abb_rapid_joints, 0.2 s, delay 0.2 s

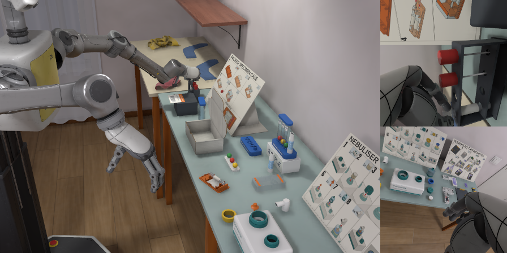R joints 64 111 -60 130 85 -65 58, 496 -478 384, -17 5 -98, 95 -26 -17, 104, tips 9 -10 133, 25 112 135, 6 113 135, -11 113 131. L joints 35 72 -77 52 2 -30 58, 604 859 95, -8 82 -57, -100 -10 -1, 1, tips 16 -37 134, 21 -62 136, 7 -47 73, -11 -44 64. Torso joints 792. Base. Camera 657 -1283 965, -3 88 -48, 100 3 0
T_ROB_R: MoveAbsJ [64.2,111.1,-60.3,130.2,84.8,-65.5,57.8], vmax, fine, tool0;
T_ROB_R: g_MoveTo 103.7;
T_ROB_R: Set_thumb [8.7,-10.1,133.0];
T_ROB_R: Set_index [24.9,112.4,134.9];
T_ROB_R: Set_middle [6.5,112.8,135.3];
T_ROB_R: Set_ring [-11.4,113.2,131.3];
T_ROB_L: MoveAbsJ [35.4,72.1,-76.6,52.3,2.3,-30.2,57.8], vmax, fine, tool0;
T_ROB_L: g_MoveTo 1.1;
T_ROB_L: Set_thumb [16.3,-36.9,133.6];
T_ROB_L: Set_index [21.3,-61.6,135.8];
T_ROB_L: Set_middle [6.9,-46.9,72.7];
T_ROB_L: Set_ring [-10.8,-43.8,64.1];
Set_torso [792.3];
Set_base [0.0,0.0,0.0];

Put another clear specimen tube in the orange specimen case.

T_ROB_R: MoveAbsJ [64.2,111.2,-60.4,130.2,84.9,-65.3,57.7], vmax, fine, tool0;
T_ROB_R: Set_thumb [8.8,-9.9,133.1];
T_ROB_R: Set_index [24.9,112.2,134.9];
T_ROB_R: Set_middle [6.5,112.7,135.4];
T_ROB_R: Set_ring [-11.4,113.1,131.4];
T_ROB_L: MoveAbsJ [36.2,74.9,-76.7,56.5,4.5,-31.7,55.8], vmax, fine, tool0;
T_ROB_L: g_MoveTo 0.0;
T_ROB_L: Set_thumb [19.3,-55.5,126.8];
T_ROB_L: Set_index [21.3,-42.4,127.5];
T_ROB_L: Set_middle [6.9,-47.9,68.7];
T_ROB_L: Set_ring [-10.8,-45.6,60.2];
Set_base [-0.2,-0.1,0.0];
